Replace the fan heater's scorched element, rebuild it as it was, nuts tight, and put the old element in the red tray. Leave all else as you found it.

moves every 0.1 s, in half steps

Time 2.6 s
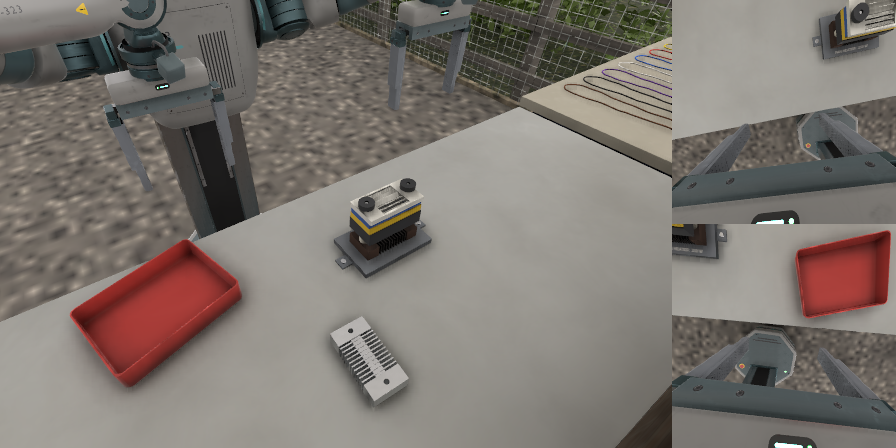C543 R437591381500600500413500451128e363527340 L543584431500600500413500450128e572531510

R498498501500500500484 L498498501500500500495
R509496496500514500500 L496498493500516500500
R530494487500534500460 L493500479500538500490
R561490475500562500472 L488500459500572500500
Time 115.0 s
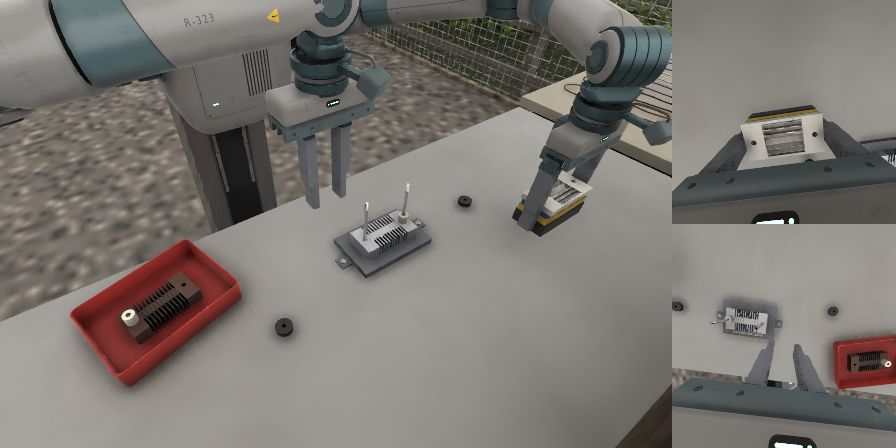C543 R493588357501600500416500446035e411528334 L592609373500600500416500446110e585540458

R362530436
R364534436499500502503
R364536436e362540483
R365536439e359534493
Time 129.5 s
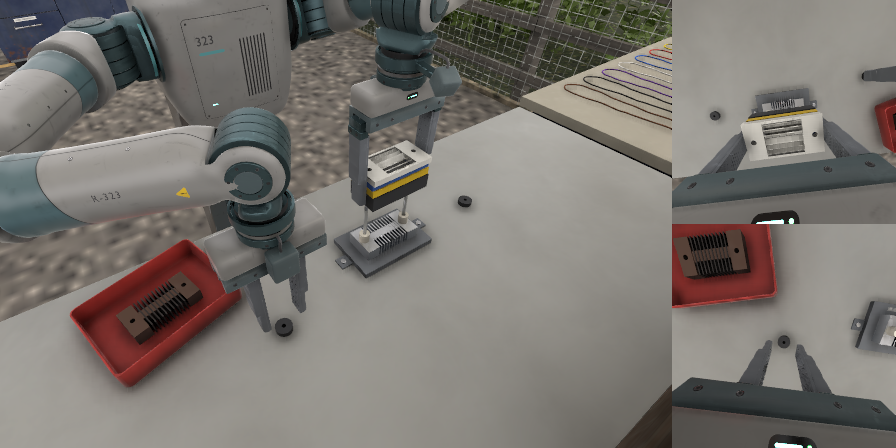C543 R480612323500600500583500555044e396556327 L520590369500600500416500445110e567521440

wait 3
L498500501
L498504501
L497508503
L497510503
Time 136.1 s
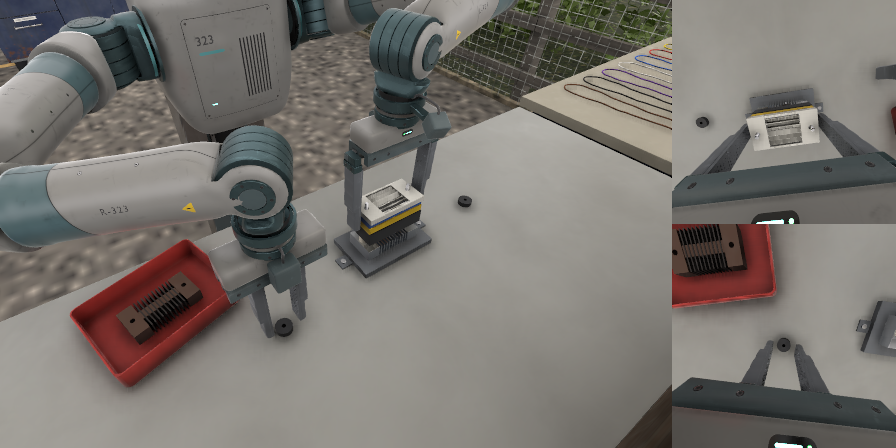C543 R480618324500600500583500555040e395559327 L520601369499600500416500446124e570527438

L530388520500478500500
L558416538500456500476e518456557
L587450555500436500500e535470578
L606478568500422500482e546484591
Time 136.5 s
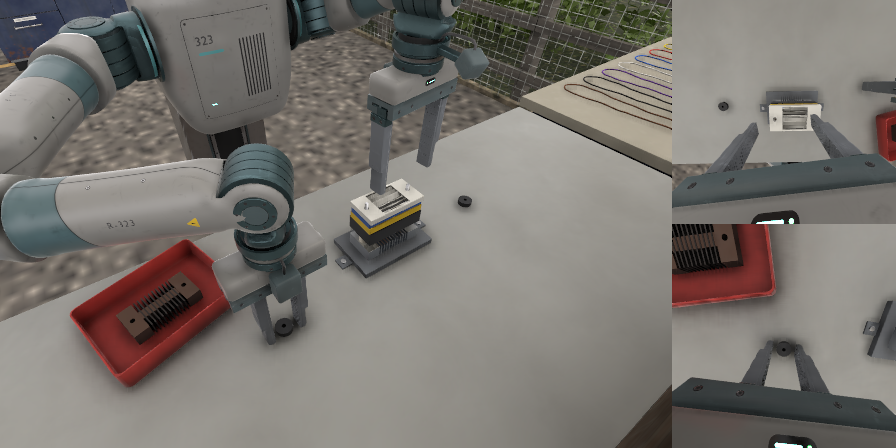C543 R480622324500600500583500555040e395561327 L525587372500600500424500435098e572519446

R499498502 L617494573500414500500e550496598
L618506576500412500484e549504600
L617514573500414500500
L608536569500420500490
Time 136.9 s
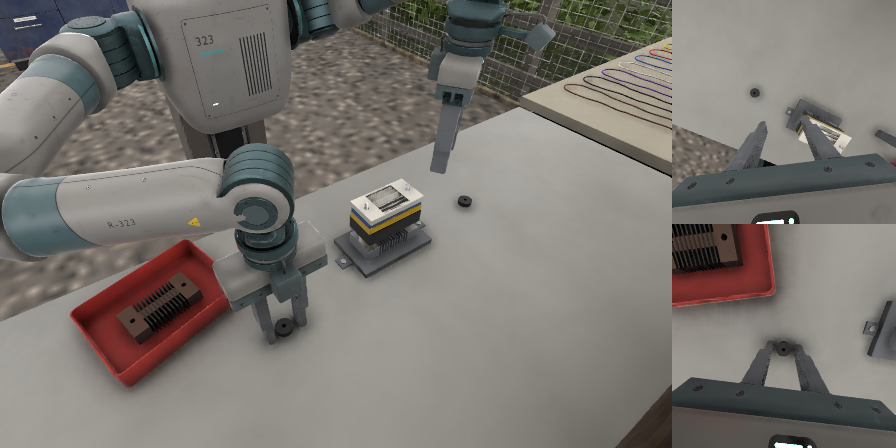C543 R480622324500600500583500555040e395561327 L546587384499600499466499406064e580519463

L591566560501432498500
L574594549501444498494
L558612538502456499500e528554533
L544610530502466501497e523550523
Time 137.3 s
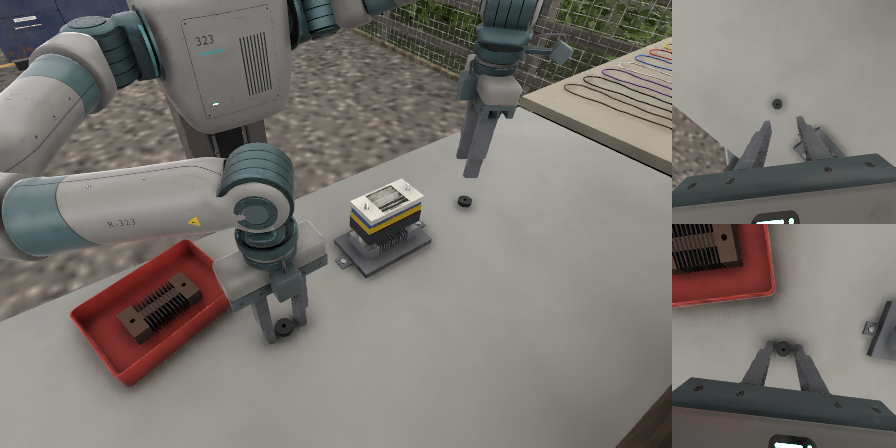C543 R480622324500600500583500555040e395561327 L560600392500600500500500400048e586526473

L534592522500474500500
L521564516
L510536509
L503514505500496500500
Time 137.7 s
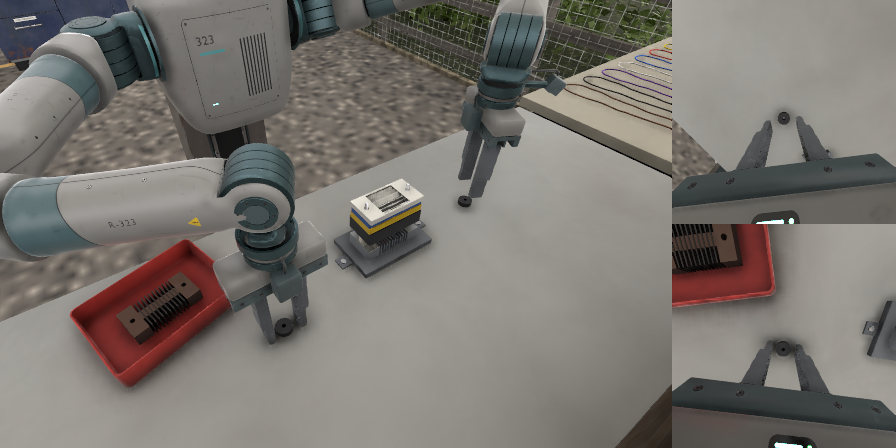C543 R480622324500600500583500555040e395561327 L564612395500600500511500401045e589531476

hold
hold
hold
R499498502500500500473
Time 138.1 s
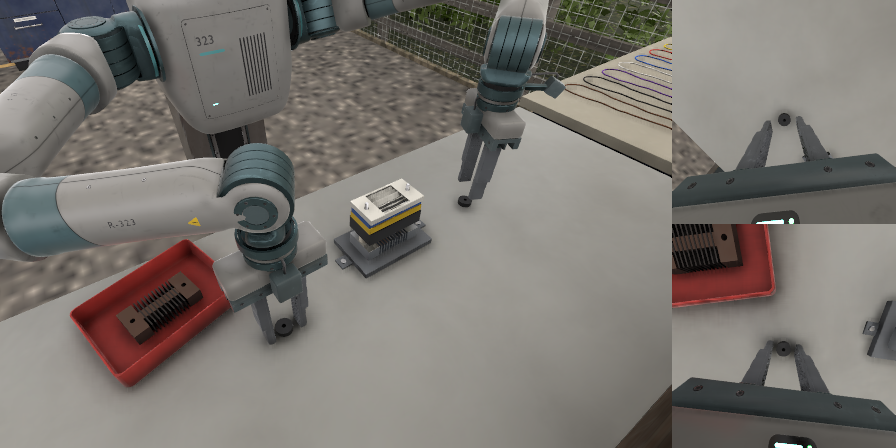C543 R480622324500600500583500555040e395561327 L565613395500600500512500401045e589532476

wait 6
R498498501
L498498501
hold
hold
R499472504 L496518501500500500497
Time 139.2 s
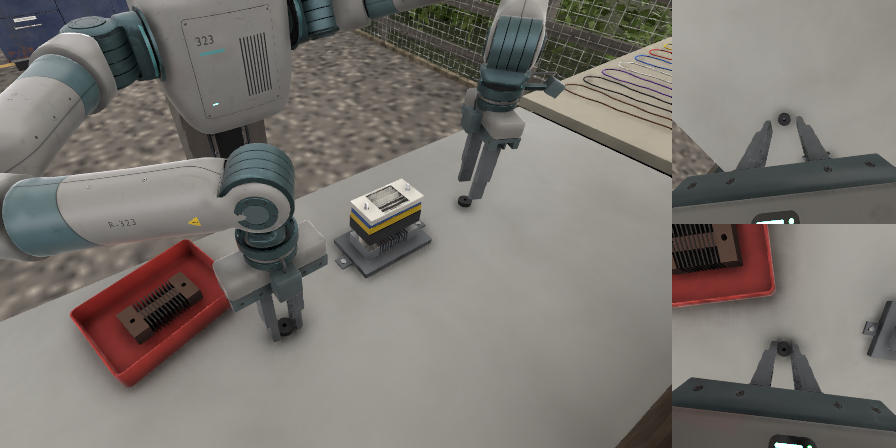C543 R480622324500600500583500555026e395561327 L564613395500600500512500401045e589532476

R504444509500496500500 L496536501500500500495
R521416530500484500500 L496552501
R539404554500472500500 L498554501
R556400575500462500500e569440513 L498540501
